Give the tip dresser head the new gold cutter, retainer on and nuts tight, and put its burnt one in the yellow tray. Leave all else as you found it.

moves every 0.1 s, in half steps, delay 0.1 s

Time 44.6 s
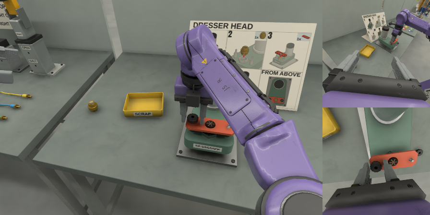C541 R517604353500600500594501465040e538569274 L411555359586538533534505406094e290563311

R500500500498642500500
R498500500498640500500e500500502
R500500500500640500500
R500500500500642500500
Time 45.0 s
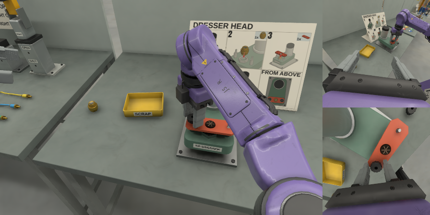C541 R517604353500600500531500405040e538570275 L411555359586538533534505406094e290563311

R500500500500642500500e498494498
R500500500500642500500
R500498500500642500500
R498500500500642500500e500500500
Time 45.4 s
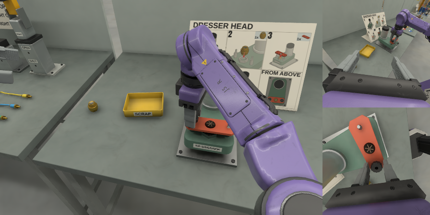C541 R517604353500600500436500423040e538570274 L411555359586538533534505406094e290563311

R500500500500642500500
R500500500500634500500
R500500498500592502500
R500500500500536502486
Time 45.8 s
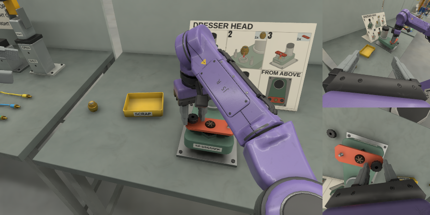C541 R517604353500600500401500490040e538570275 L411555359586538533534505406094e290563311

R500500500500462500500
R502500500500404498500
R502500500500368500500
R502500500500358500494
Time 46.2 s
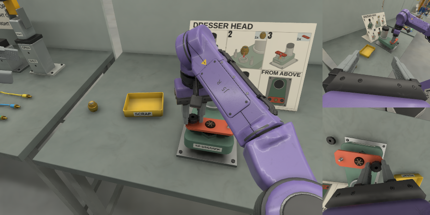C541 R517604353500600500402500483031e538570274 L411555359586538533534505406094e290563311

R502500500500358500500
R502500500500358500500
R502500500500358500500e495482495
R500500500500358500500
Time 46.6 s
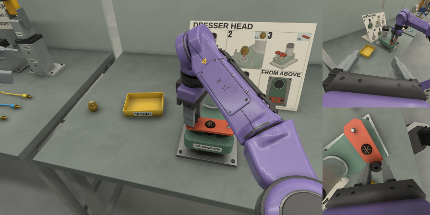C541 R517604353500600500452500412031e537568274 L411555359586538533534505406094e290563311

R500500500500358500500
R500500500500358500500
R500500500500358500500
R500500500500358500500
